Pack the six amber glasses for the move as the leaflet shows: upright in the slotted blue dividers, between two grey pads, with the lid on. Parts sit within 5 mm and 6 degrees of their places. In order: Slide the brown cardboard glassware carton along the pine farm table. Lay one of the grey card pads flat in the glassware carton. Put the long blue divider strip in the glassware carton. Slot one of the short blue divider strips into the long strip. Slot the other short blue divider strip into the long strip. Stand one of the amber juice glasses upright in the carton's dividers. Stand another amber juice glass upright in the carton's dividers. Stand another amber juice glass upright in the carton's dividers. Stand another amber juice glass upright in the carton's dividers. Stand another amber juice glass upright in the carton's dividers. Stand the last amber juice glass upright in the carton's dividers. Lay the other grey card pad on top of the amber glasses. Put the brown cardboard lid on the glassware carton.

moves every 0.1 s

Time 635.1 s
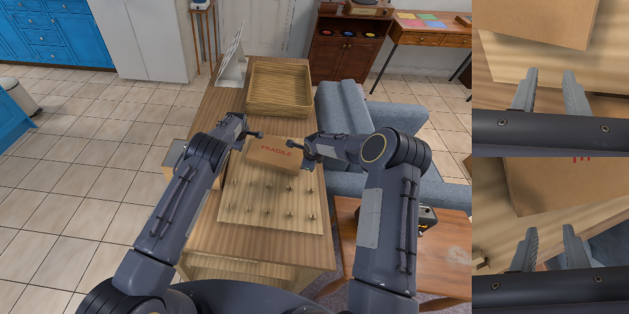C550 R578694401512593535531463587028e579586321 L510693426512593535468537413028e486603336 E507550

R499530501 L510532496
R495525500 L506527496
R494519501 L505520496
R496508500 L503508498
R498502499 L501502498
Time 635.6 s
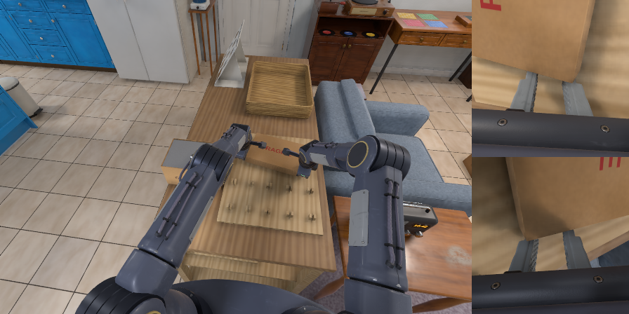C550 R576704402512593535531463587028e577595325 L513704424512593535468537413028e488614336 E507550

L500499498
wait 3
R498499500 L501499498
R497499500 L502499498
R495499500 L503499497
R495499501 L504499497
R494499501 L504499497500500499500
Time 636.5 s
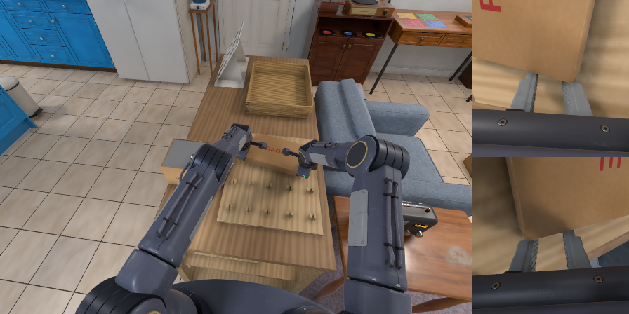C550 R576704402513593535531463588028e577595325 L514704424512593535468537413028e488613336 E507550

L504499497
L504499497
hold
hold
R494486500 L504487497
R494472500 L504473497
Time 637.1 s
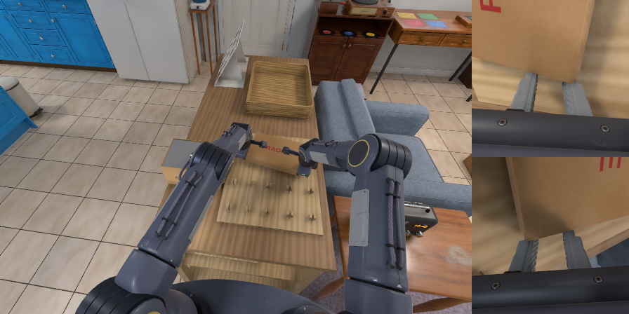C550 R576701402513593535531463588028e577593325 L514701424512593535468537413028e488612336 E507550

R495460501501501500500 L504460497
R495454501 L503454497
R495450501 L504450498
R493452500 L502452497
R488453499 L496454495
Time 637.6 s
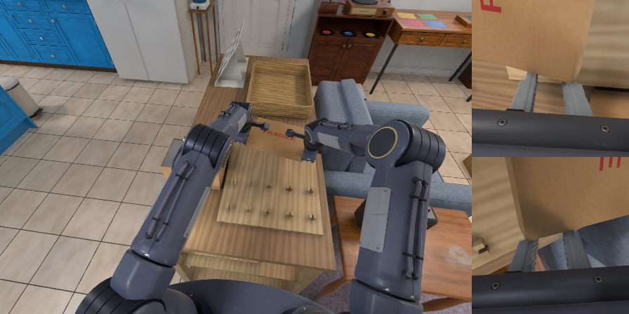C550 R575677402513593535531462587028e578578318 L513676424512593535468537413028e487594333 E507550

R480458497500499501500 L488458492500499499500
R468470495500498501500 L475470488500497499500
R458483494501498501500 L465484484e487470491
R453493493501497501500 L460494483499497500500e484475492
R452498492500497500500 L459499483499496500500e481479494
